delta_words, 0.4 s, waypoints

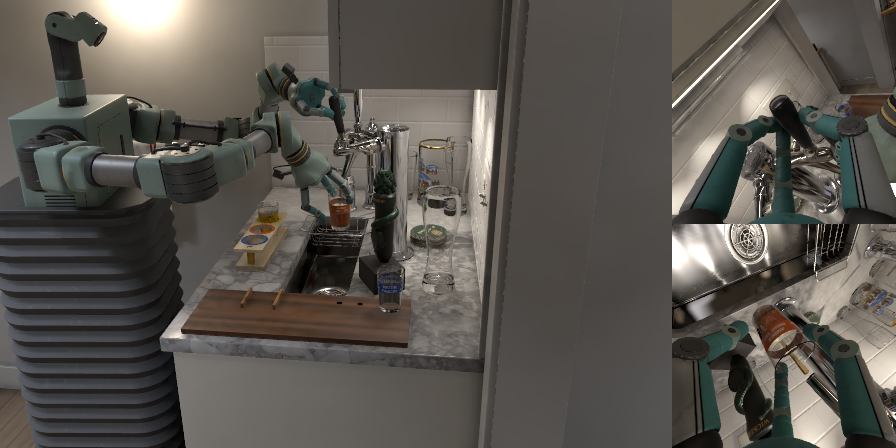R -13 505 1439, 50 79 35, 63 -61 48, 67, tips 0 -53 147, 32 15 153, -33 14 153. L -2 294 1454, 68 16 -72, -74 18 -65, 14, tips 0 27 147, 5 -6 146, -9 -6 144. Base. Camera 678, -1 37 93, 100 2 0

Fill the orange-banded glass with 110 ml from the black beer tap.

R up 1 tipaway 0 close 15t500500500i486498498m513498498 L left 1 up 1 tipaway 0 close 14t500480491i491519489m502512496 B500500500
